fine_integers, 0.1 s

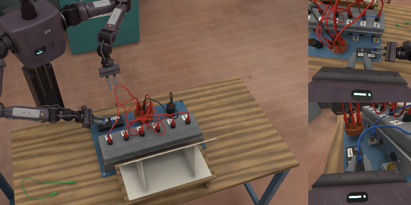R 505 61 70, 51 74 -44, 82 -57 0, 21. L 473 179 243, 56 -23 -79, -40 -92 -1, 21. Base. Camera 1548 -531 1590, -47 45 -76, 68 73 1
50502,6115,7027,-20508,-10809,-12733,2067,47345,17892,24309,28051,-5947,9553,2139,0,0,0

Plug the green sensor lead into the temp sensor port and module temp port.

50148,5477,7442,-20488,-10801,-12754,2067,47355,17880,24301,28049,-5944,9556,2139,6,1,0
